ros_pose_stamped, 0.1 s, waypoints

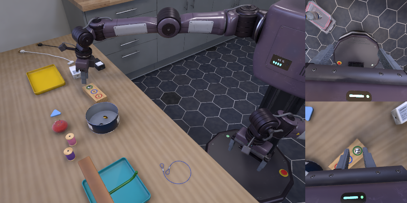R 598 -668 842, 15 -13 -98, -64 -76 0, 32. L 332 34 700, 0 0 -100, 0 -100 0, 110. Camera 878 123 1401, -49 -55 -68, -74 67 -2
right_pose: {position: {x: 0.5978, y: -0.6681, z: 0.8422}, orientation: {x: 0.935, y: -0.341, z: 0.094, w: 0.033}}
right_gripper: {position: 0.0318}
left_pose: {position: {x: 0.3320, y: 0.0337, z: 0.7001}, orientation: {x: -1.000, y: 0.000, z: 0.001, w: 0.001}}
left_gripper: {position: 0.1100}

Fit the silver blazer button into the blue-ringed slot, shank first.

right_pose: {position: {x: 0.5972, y: -0.6678, z: 0.8262}, orientation: {x: 0.936, y: -0.338, z: 0.095, w: 0.034}}
left_pose: {position: {x: 0.3320, y: 0.0340, z: 0.6845}, orientation: {x: -1.000, y: 0.000, z: 0.001, w: 0.001}}
